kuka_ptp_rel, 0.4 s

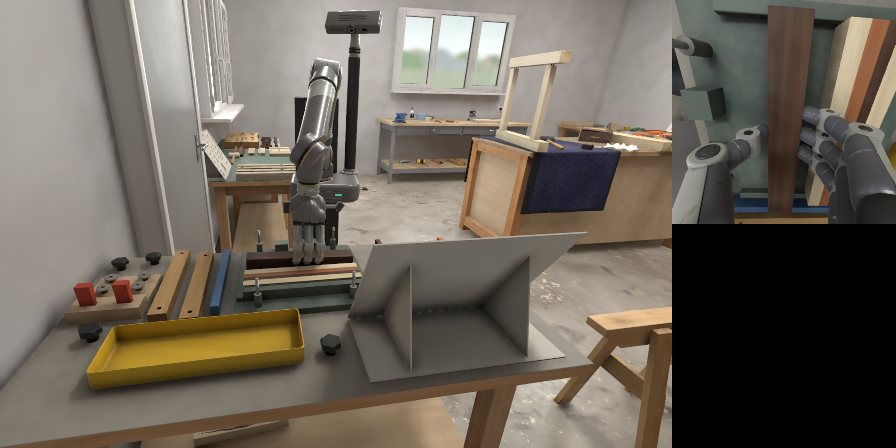R joints -9 33 -15 93 -9 62 -33, 654 -30 904, 3 -4 -100, 99 14 3, 38, tips 0 -31 175, 30 30 178, 0 30 178, -30 30 178. Torso joints 684. Base. Camera 1546 -4 1353, -93 6 -37, 5 100 3

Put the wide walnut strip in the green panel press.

PTP_REL {A1 1.82, A2 0.60, A3 1.07, A4 -0.19, A5 1.87, A6 0.15, A7 -2.09}
GRIP(23.0)
